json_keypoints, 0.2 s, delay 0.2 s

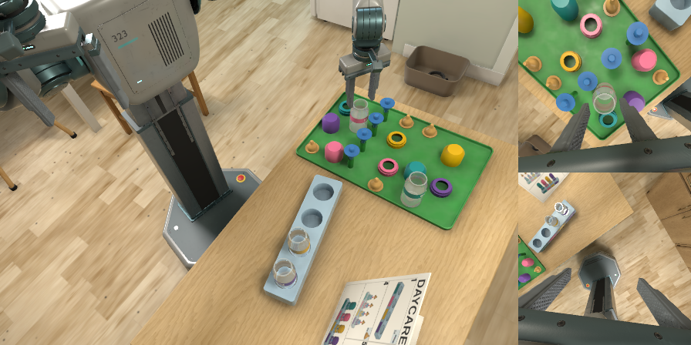R 338 -215 545, 0 0 -100, -50 -87 0, 128. L 428 438 136, 0 0 -100, -37 -93 0, 58. Base. Camera 946 -227 998, -51 26 -82, 63 76 -14
{"right": {"points": [338.1, -215.9, 664.9, 375.4, -151.4, 545.2, 301.3, -279.6, 544.6]}, "left": {"points": [428.3, 437.9, 256.0, 413.7, 402.2, 135.8, 442.7, 474.5, 136.1]}, "base": [0.0, 0.0, 0.000]}

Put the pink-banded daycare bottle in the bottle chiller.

{"right": {"points": [338.4, -215.6, 664.9, 375.7, -151.1, 545.2, 301.6, -279.2, 544.6]}, "left": {"points": [428.7, 438.0, 233.4, 414.2, 402.4, 113.2, 443.1, 474.7, 113.5]}, "base": [0.1, -0.1, 0.000]}
